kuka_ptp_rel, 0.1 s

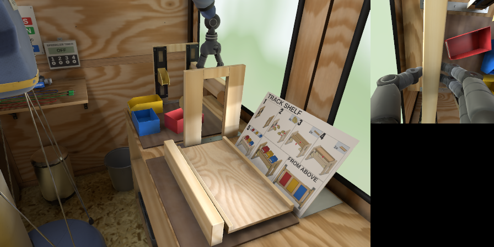R joints 100 6 -127 63 -61 25 -19, 958 -19 245, -1 0 -100, -98 18 1, 31, tips 0 -29 176, 15 24 177, -15 24 178. Torso joints 867. Base. Camera 172 -1077 661, 45 75 -48, 86 -51 0

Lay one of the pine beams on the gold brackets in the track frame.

PTP_REL {A1 -0.22, A2 0.01, A3 -0.02, A4 -0.05, A5 0.12, A6 -0.16, A7 0.00}
GRIP(16.5)
